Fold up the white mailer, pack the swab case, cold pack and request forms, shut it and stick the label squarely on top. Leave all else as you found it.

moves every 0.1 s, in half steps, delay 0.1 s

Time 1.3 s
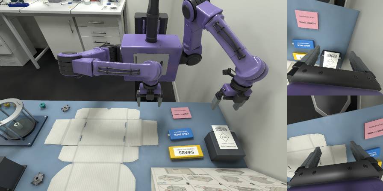C547 R511636368500600500600500499094e428580377 L597621352500600500600500499094e558538420

hold
E490500
E465500
E431500
E399500
E379500
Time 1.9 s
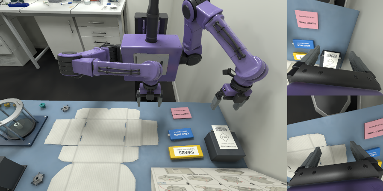C547 R511636368500600500600500499094e428580377 L597621352500600500600500499094e558538420

E378500
E397500
E432500
hold
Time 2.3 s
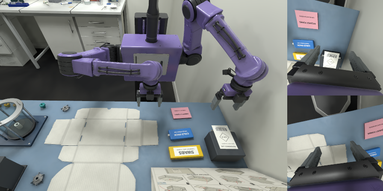C547 R511636368500600500600500499094e428580377 L597621352500600500600500499094e558538420

hold
hold
hold
hold
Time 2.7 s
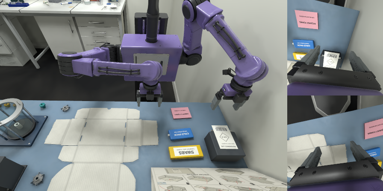C547 R511636368500600500600500499094e428580377 L597621352500600500600500499094e558538420

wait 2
R500494500e500494500 L500494500e500494500
R500480500e500480500 L500480500e500480500
R500462500e500462500 L500462500e500462500
R500446500e500448500 L500446500e501448502
R501432502e501438502 L500432500e500442504
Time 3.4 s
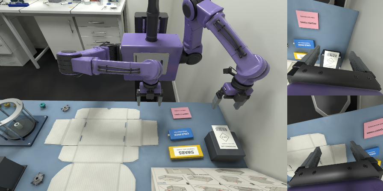C547 R511634368500600500600500499094e428577377 L597619351500600500600500499094e558535420

R500432500e501438502 L500432500e500442504
R500436500e501440502 L500436500e499444503
R500444500e500444500 L500444500e500446500
R500448500e500446500 L500448500e500446500
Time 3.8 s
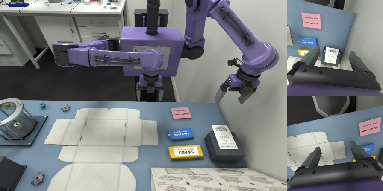C547 R512623368500600500600500499094e428568377 L597608352500600500600500499094e558526421

R500448500e500446500 L500448500e500446500
R500448500e500448500 L501448502e500446500
R500446500e500446500 L500446500e500446500
R500448500e500448500 L500448500e500446500
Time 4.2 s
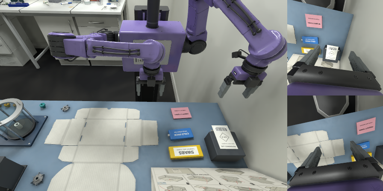C547 R512614368500600500600500499094e428559377 L597599352500600500600500499094e558517421

R500456500e499452498 L500456500e500448496
R500470500e499464498 L500470500e500458496
hold
L500496500
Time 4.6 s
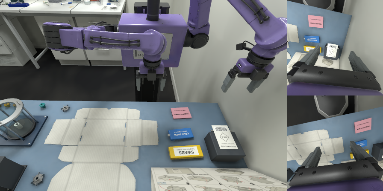C547 R512606368500600500600500499094e428551377 L597592352500600500600500499094e558508420

R500500500
hold
hold
R463510483500500500460 L464524495500500500460
R425520466500502500460 L428550491500502500460e486504498
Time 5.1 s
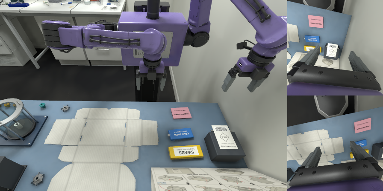C547 R512606368500600500600500499094e428550377 L597591352500600500600500499094e558507420

R390532449500502500460 L395574487500502500460e495502498
R379534444500502500460 L385576483500502500460e515498495
R379536444500502500460 L385578483500502500461e527498487
R386534445500502500481 L390578485e531500473
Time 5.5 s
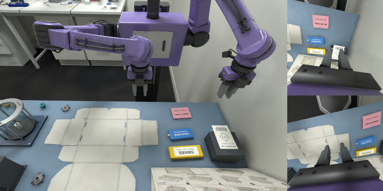C547 R497610361500600500600500498019e416553382 L584601350500600500600500498014e557508419

R386534445 L390578485498502501500e531504463
R389532448498502501500 L393574486498502501500e527508455
R416524461 L419552489e518508464
Le510506479
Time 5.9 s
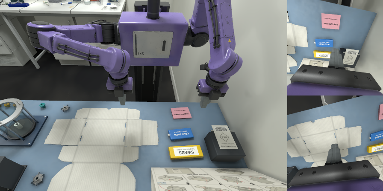C547 R479616352501600500600499497000e404557390 L566614347501600500600499497000e561508414

hold
hold
R503498501501500502500
hold
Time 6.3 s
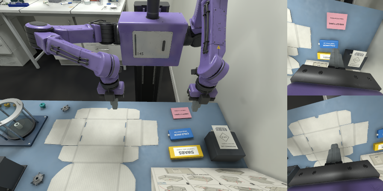C547 R473617349500600500600500497000e401558393 L560617346501600500600499497000e562509411

hold
hold
Re504484503
R503498501e511454508
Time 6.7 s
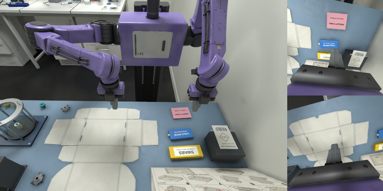C547 R473618349500600500600500497000e401558393 L560617346501600500600499497000e563509411

Re520428513 L500500500
Re529410517
Re536404523
Re546402524
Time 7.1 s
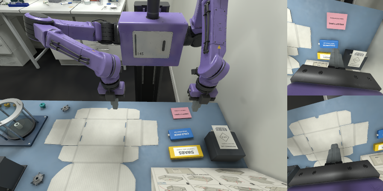C547 R473618349500600500600500497000e404549394 L560617346500600500600500497000e562509411

Re555400526
Re565402528
Re578404531
Re588408533
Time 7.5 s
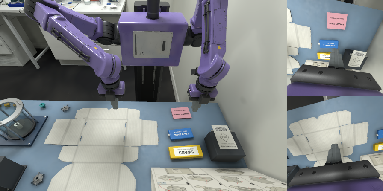C547 R473617349500600500600500497000e412532398 L560617346501600500600499497000e562509411

Re595416534
Re601424533
R500500500e607434532
Re604446529
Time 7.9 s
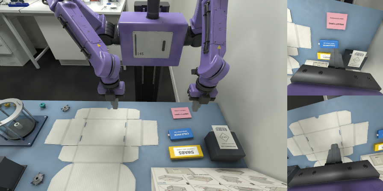C547 R473617349500600500600500497000e427518404 L560617346501600500600499497000e562509411

hold
Re541484511
hold
hold
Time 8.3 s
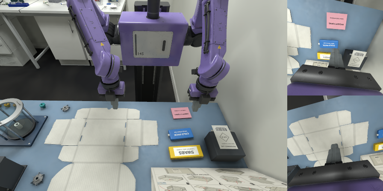C547 R473617349500600500600500497000e440512407 L561617346500600500600500497000e562509411

hold
hold
hold
B494500500
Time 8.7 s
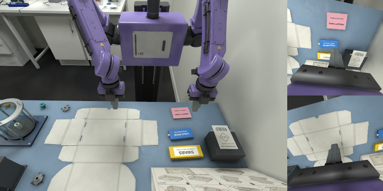C547 R473617349500600500600500497000e441511407 L560617346500600500600500497000e562509411

B483500500
R499498503 B470500500
B458500500
B448500500
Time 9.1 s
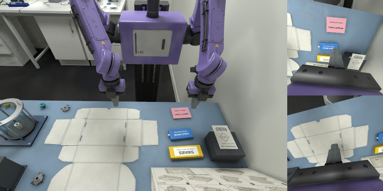C547 R473618356500600501600500497000e441511413 L560618353500600500600500497000e563509417

B439500501
B433500501
B429500501
B428500500
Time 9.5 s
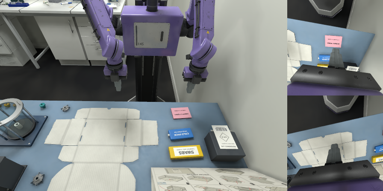C547 R474618381500600500600500497000e441511436 L561618378500600500600500497000e563509440

B430500500
B433500500
B439500500
B447500500
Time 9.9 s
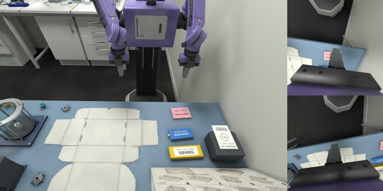C547 R474617409500600500600500497000e441511464 L561617406500600500600500497000e563509468

B458500500
B470500500
B483500500
B494500498
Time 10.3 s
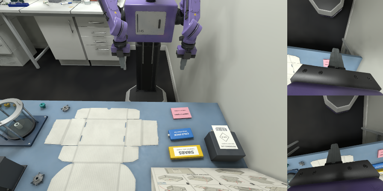C547 R474617425500600500600500497000e441511482 L561617422500600499600500497000e563509486

B500500492
B501500480
B500500467
R497498504 L496498502 B500500455
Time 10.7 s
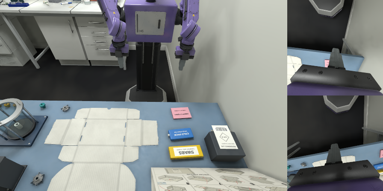C547 R471618426500600500600500494000e440511485 L558618420500600500600500494000e562509486

B500500445
R497500502 L497500499500502500500 B500500436
B500500429
L498500501 B500500423
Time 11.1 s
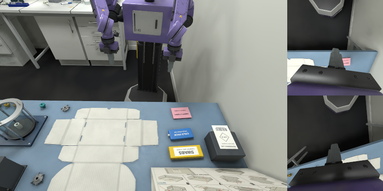C547 R454617435500600500598500478000e434511496 L540618415500600500598500478000e555509480

B500500418
L497498503 B500500414
R499500501 B500500412
B500500413
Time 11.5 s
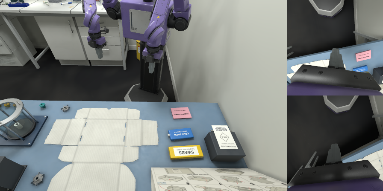C547 R434617451500600500590500457000e428511515 L512617413500600500590500456000e543509473

B500500415
B500500419
B500500424
B500500432
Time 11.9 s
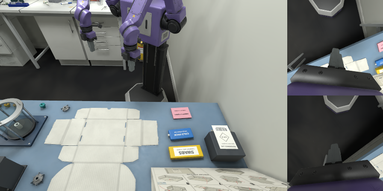C547 R417617473500600500578500437000e426511536 L485617417500600500577500437000e528509468

L503500499 B500500440
B500500450
B500500460
R503498497 B500500472
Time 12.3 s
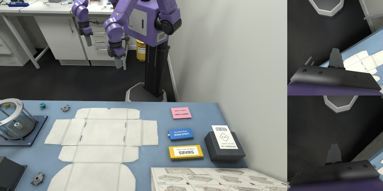C547 R409617489500600500567500426000e428511552 L467617424500600500566500425000e516509467

L502500499 B500500484
B502500495
R501500496 B509500500
B519500501
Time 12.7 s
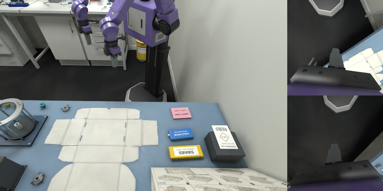C547 R407617493500600500564500423000e429511556 L463617426500600500563500423000e513509467

B531500500
L495504495 B542500500
B553500500
B560500500
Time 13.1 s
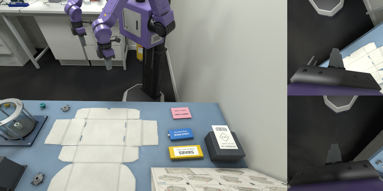C547 R397617484500600500564500423000e421511549 L453617417500600499563500423000e505509460

B566500500
B571500500
B574500500
B574500500
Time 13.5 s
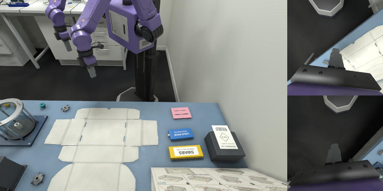C547 R377617467500600500564500423000e402511532 L433617400500600500563500423000e486509443

L498500499 B573500500
B570500500
B565500500
B557500500
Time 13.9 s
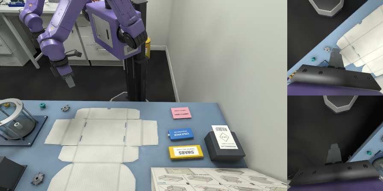C547 R355617448500600500564500423000e380511513 L411618380500600500563500423000e464509424

B549500500
R503498503 B539500500
B529500500
B517500500
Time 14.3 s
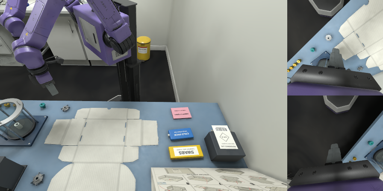C547 R341618435500600500564500423000e365511500 L397618368500600500563500423000e449509411

B507500501
B501500508
B499500519
L502500501500498500500 B499500532
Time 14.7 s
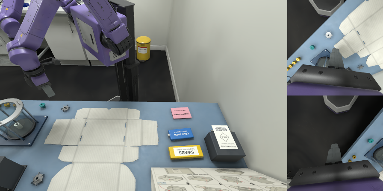C547 R340617433500600500565500424000e361511496 L396617366500600500564500423000e445509408

L501502496 B500500543
R501500496 B500500553
R501500496 B500500562
B500500570
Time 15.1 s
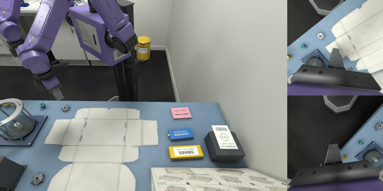C547 R346617420500600500573500432000e359511487 L410618360501600500574500432000e453509408

L504498502 B500500576
L503500499 B500500581
B500500585
B500500587
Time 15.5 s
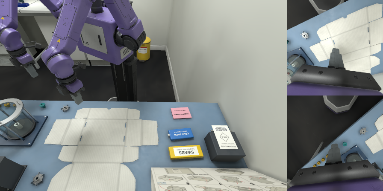C547 R360617399500600500586500449000e359511468 L435617355500600500586500449000e466509410

B500500587
B500500586
R501500501 B500500583
B500500578
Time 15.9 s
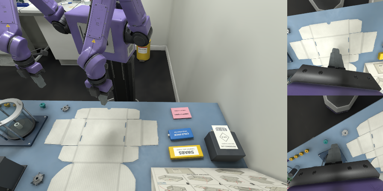C547 R380617380500600500596500471000e362511447 L464617355500600500596500471000e481509416

B500500570
B500500562
B500500553
B500500544
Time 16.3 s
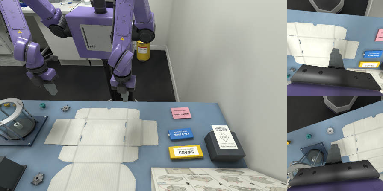C547 R399617369500600500599500490000e370511431 L486618360500600500599500490000e491509424

R498500501 B500500533
L497500499 B500500521
R496500502
L496500500
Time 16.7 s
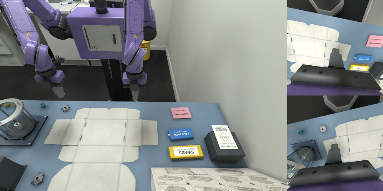C547 R408617366500600500600500498000e374511423 L495618364500600500600500498000e496509428

hold
hold
R500498500
hold
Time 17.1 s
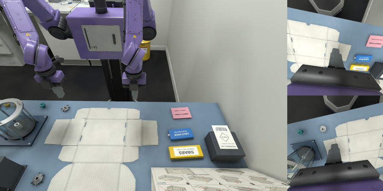C547 R407618366500600500600500498000e374511423 L495618364500600500600500498000e496509428

hold
hold
E502500
E518502
E548505
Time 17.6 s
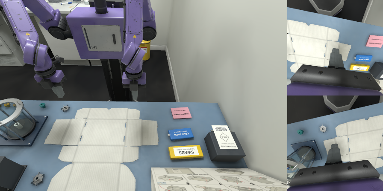C547 R407617366500600500600500498000e374511423 L495618364500600500600500498000e496509428

E582509
E606511
E610511
E591509
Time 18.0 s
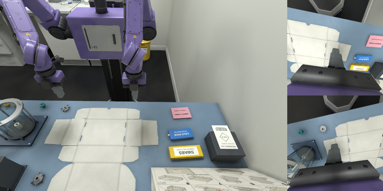C547 R407617366500600500600500498000e374511423 L495618364500600500600500498000e496509428

hold
hold
hold
hold
